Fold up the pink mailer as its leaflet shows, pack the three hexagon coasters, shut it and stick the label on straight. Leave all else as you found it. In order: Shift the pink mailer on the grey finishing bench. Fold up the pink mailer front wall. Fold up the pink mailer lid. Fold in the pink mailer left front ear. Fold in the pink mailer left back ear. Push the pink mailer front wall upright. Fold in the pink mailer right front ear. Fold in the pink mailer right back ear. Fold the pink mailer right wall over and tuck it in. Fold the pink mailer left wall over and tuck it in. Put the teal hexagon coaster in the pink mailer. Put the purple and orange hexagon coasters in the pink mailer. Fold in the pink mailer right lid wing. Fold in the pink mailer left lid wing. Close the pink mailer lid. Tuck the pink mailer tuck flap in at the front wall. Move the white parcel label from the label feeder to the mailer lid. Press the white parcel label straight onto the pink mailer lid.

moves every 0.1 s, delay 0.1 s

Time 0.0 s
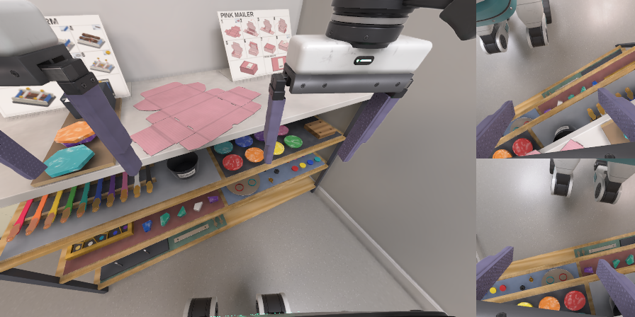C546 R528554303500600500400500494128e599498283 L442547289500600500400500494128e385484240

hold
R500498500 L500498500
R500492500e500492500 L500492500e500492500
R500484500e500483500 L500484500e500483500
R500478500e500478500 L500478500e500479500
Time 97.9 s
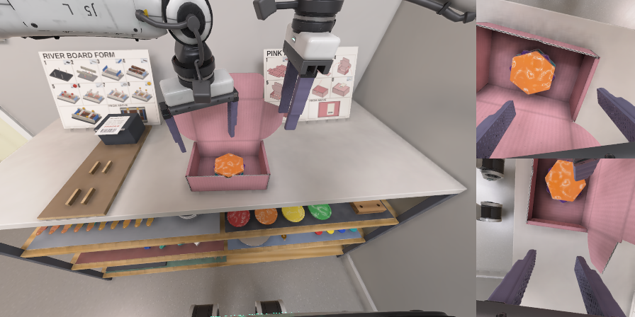C546 R525554343499600501495499600060e580507298 L474571337495598517413504451126e412501286

R499491538498500499500 L484488498497485499500
R500506530498500500500 L483487498497483498500
R500522522499500500500 L481486497497482498500
R501533511 L481485497498482498500e492491490
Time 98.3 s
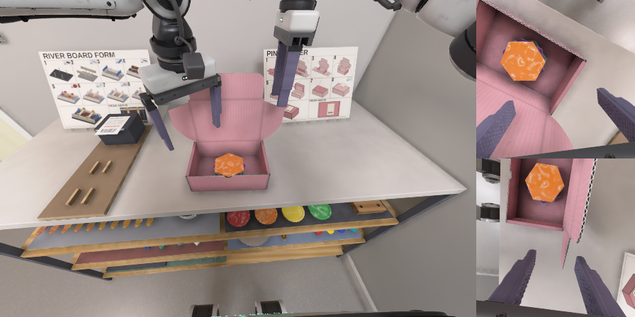C546 R524554358499600496495504600060e565509302 L466565336494599512429504430126e408499283

R501534503 L481485497498482498500
R501520500 L482485497497482498500
R500506500 L481486498497482498500
L482486500497482498500
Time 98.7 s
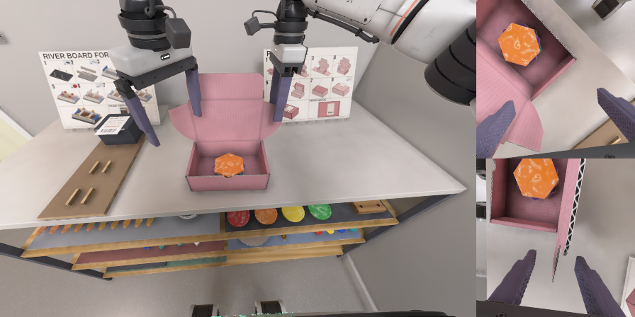C546 R524565359500600497495503600060e568514303 L458558334495600506451503413126e404496279

L484486505497482498500
L489488514498482499500
L494489523498482499500
L500491534497482498500
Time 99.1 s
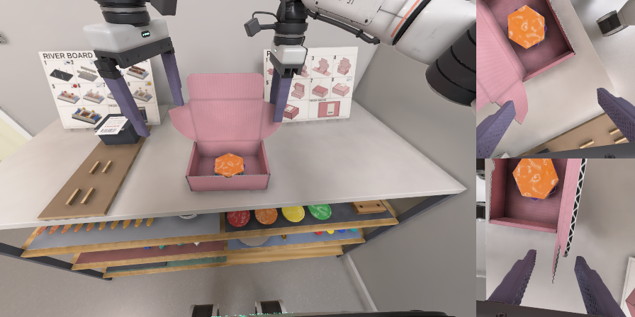C546 R524565359500600497495503600060e569514303 L452553337497600502474501403126e405496280

L503494541498483498500
L505507537499486499500
L504521529499490499500
L502532517500494500500
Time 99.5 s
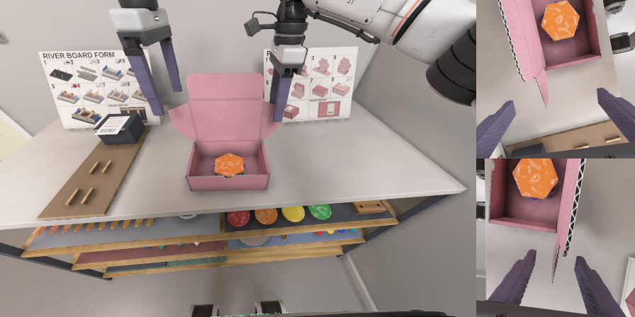C546 R524565359500600497495503600060e569514303 L453553354500600497502497400126e422502291

L500538506
L500526500e490504500
hold
hold
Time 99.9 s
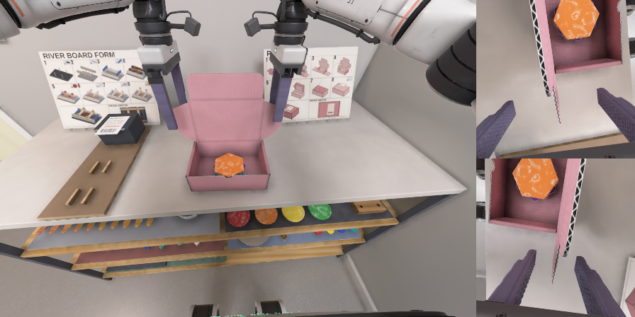C546 R524565359500600497495503600060e569514303 L453565357500600497505497400126e420505292

hold
R500500500500500500460 L500500500500500500460
R500500500500500500460 L500500500500500500460
R500500500500500500460 L500500500500500500460
R500500500500500500460 L500500500500500500460
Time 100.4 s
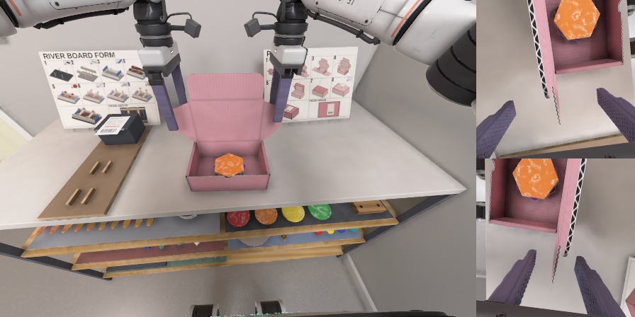C546 R524565359500600497495503600043e569514303 L453565357500600497505497400105e419505292

R500500500500500500468 L500500500500500500460
L500500500500500500460
L500500500500501500460
L500500500500500500460
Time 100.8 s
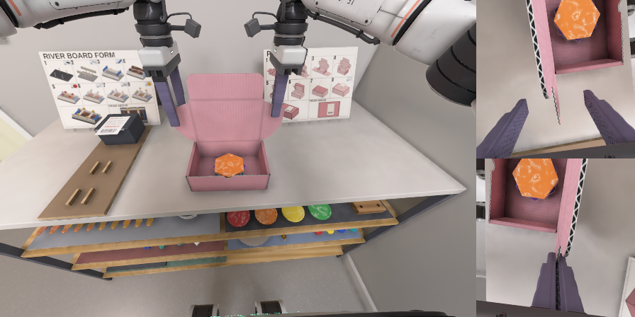C546 R524565359500600497495503600002e569514303 L453565357500600497505497400073e419505292

L500500500500500500460
L500500500500500500460
L500500500500500500477
hold
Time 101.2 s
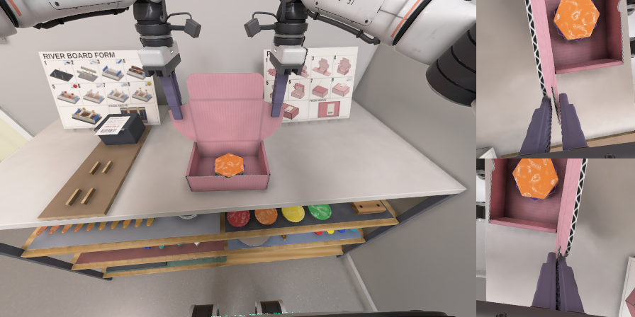C546 R524565359500600497495503600002e569514303 L453565357500600497505497400002e419505292

R500500499500501500500 L500500500500499500500
R500500497500507500500 L500500498500493500500
R499500495500515499500 L500500495501485500500
R499500494501518499500 L501500494502481500500
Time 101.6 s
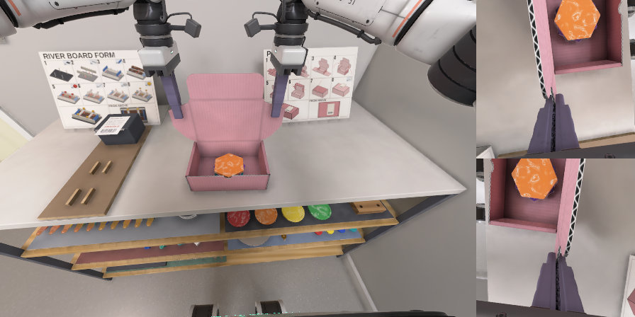C546 R524565359500600497503503600002e570513303 L453565356500600497512497401002e418505291

R499500493501519499500 L502500494501481500500
R499500494501519500500 L502500494501481500500
R498500494501519500500 L503500494502481500500
R498500494502519500500e506493496 L503501494502481500500
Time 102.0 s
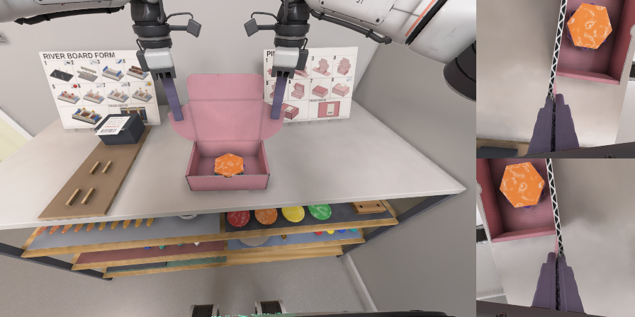C546 R523565356500600499532501595002e574512302 L454565353500600500540500408002e415502288

R497500493502519500500 L503501494503481499500
R497501493503519501500 L504501493504482499500e492489490
R496501492504518501500 L504502493505482499500
R496501492504518501500 L504502493505481499500
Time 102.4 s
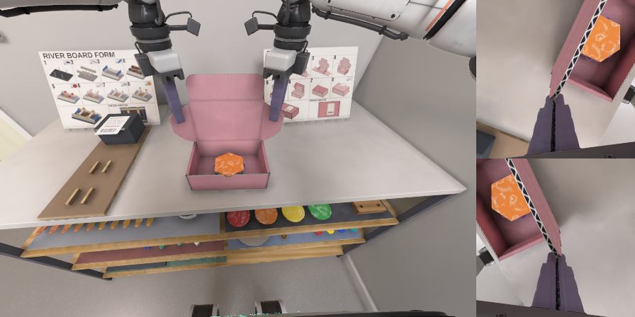C546 R522565353499600505557497582002e578509300 L455565350500600505564504423002e412497284

R496501492504518502500 L504502493505481498500
R495502493505518502500 L505503494506482498500
R495502493505518502500 L505503494506482498500
R495502493505518503500 L505503494506482497500
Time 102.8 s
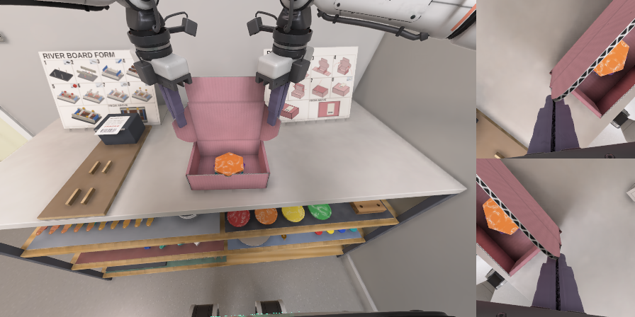C546 R521566350499599512575493565002e582508298 L457566347500599512581507442002e409495281

R495502494505518503500 L506503495506482497500
R495502494505518504500 L506503496506482496500
R494503495505518504500 L506503496506482496500
R494503495505518505500 L506503496506482496500e502489491
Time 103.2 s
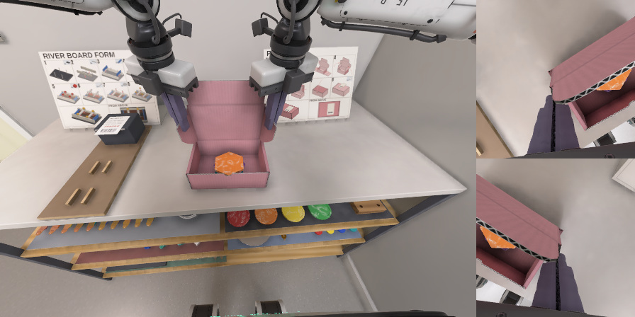C546 R518567346499598521592493539002e585506296 L460567344499598521595507470002e408490276

R494503495505518505500 L506503496506483495500
R494503496504517505500 L506503496506483495500e498496495
R494503496504517506500 L506503497506483495500e496500498
R495504496505517506500 L506505497507484494500e498496495
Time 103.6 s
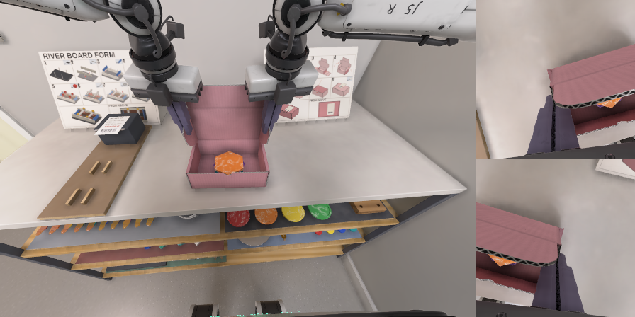C546 R516568345499596528599497516002e586505295 L462568342499596528600503494002e408487274

R495505495507515506500 L506505496508485494500e501492492
R497507493511510504500 L504508494512489496500e496495492
R498510491515505503500 L501511492516494498500e490501494
R500512491517500501500 L499513491518500501500e491503497
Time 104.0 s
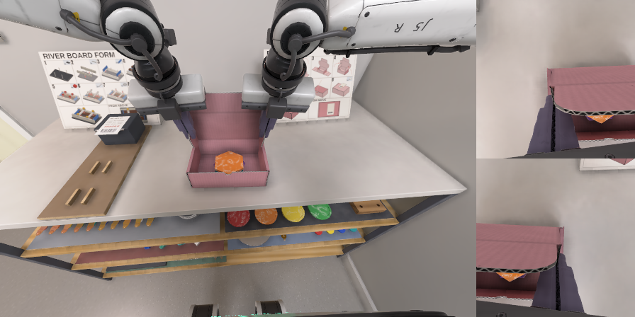C546 R514571342498589545600505494002e588502293 L464571340498590544599494515002e406485270

R502512492517497498500 L498514492517503504500e493506503
R503513493516495496500 L498514493516505505500e496510508
R502512494515495496500 L497513494515505505500
R501508496509496497500 L498509497510503503500
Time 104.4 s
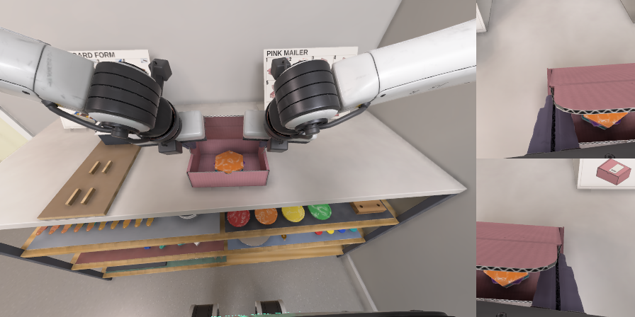C546 R515576339497576565600504500002e588502292 L464576337497576564600496509002e404488272

hold
R500500500499500500500 L500501501
L500500501500500500500
R500500500499500500540
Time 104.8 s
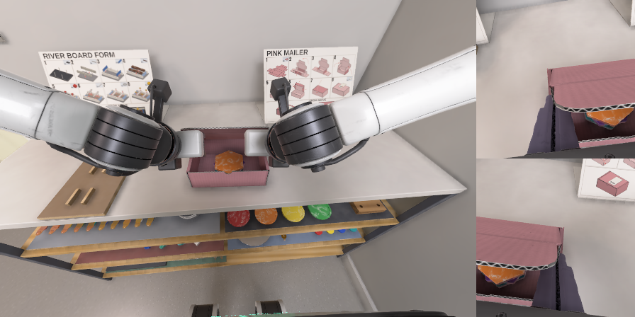C546 R515578338497570571600501503002e587503293 L463578336497570571600498506002e405489273

R500500500499500500540e499496498
R500499500499500500540
R500499500499500500540
R500500500500500500540
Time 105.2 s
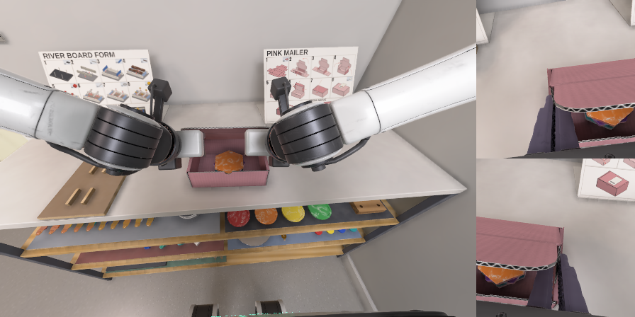C546 R515578338497571571600501503029e587501293 L463578336497570571600498506002e405489273

R500500500500500500540
R500501500499500500540
R500500500500500500540
R500500500500500500539
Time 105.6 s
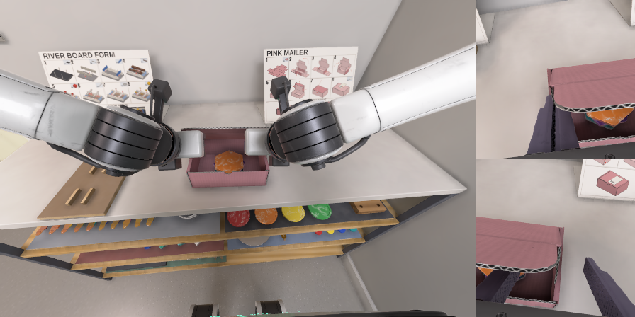C546 R515578338497571571600501503108e587502293 L463578336497570571600498506002e405489273

hold
hold
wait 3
R501499499
R508493494500499501500
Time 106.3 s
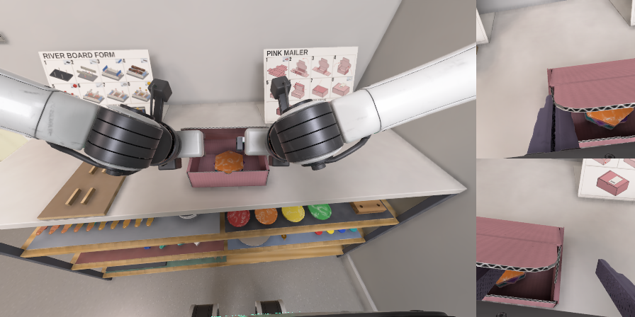C546 R515578338497571570600501503126e587501293 L463578336497570571600498506002e405489273

R516486488499498502500
R520484485499497502500
R520484485499496501500
R524488492496495502500
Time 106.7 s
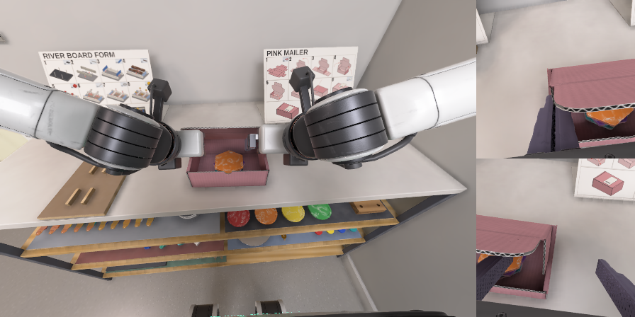C546 R522572333492571570600504507126e601501284 L463578336497571571600498506002e405489273

R528493500494494504500
R531496503493494504500e545522463
R530497504493493504500e537523464
R520497512491491505500
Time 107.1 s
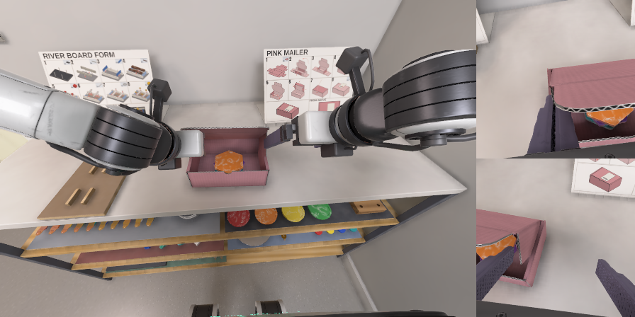C546 R535569332482576562598510516126e621511268 L463578336497570571600498506002e405489274

R510498521488489506500
R504498526487488506500
R502498527488488507500
R496499527489487508500
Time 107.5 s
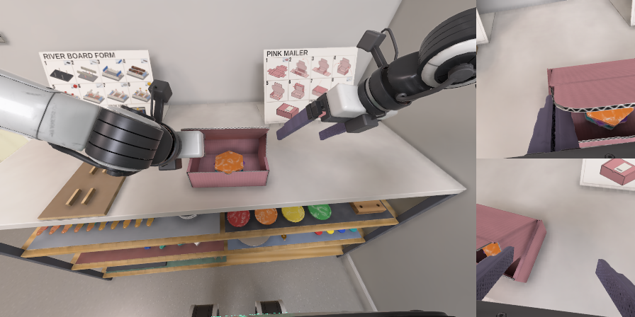C546 R539568342466584543593524528126e622516269 L463579336497570571600498506002e405489274

R490501528489487509500
R482504529489488510500
R475507529490489511500
R466508526492488511500
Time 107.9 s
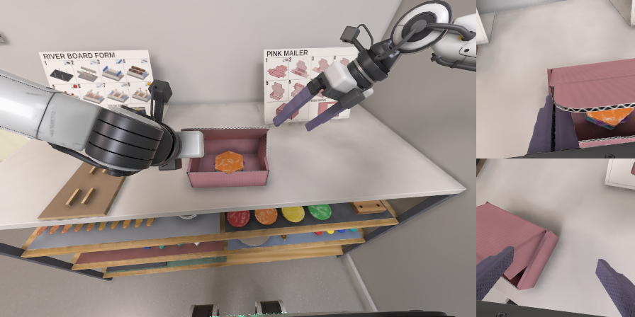C546 R533569354447583519581543540126e612519283 L463579336497570571600498506002e405489274

R458509521495488512500
R451510512499489512500
R447510502502490512500e477516519
R445509497504491512500
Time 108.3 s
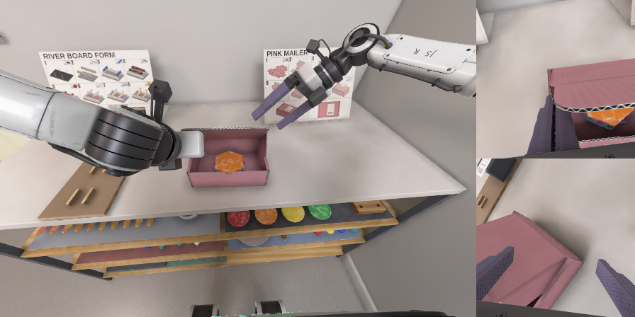C546 R513573361431572502564559550126e598527296 L463579336497570571600498506002e405489273

R447510495504492512500
R460513490502495509500
R477515486499499506500
R490509490
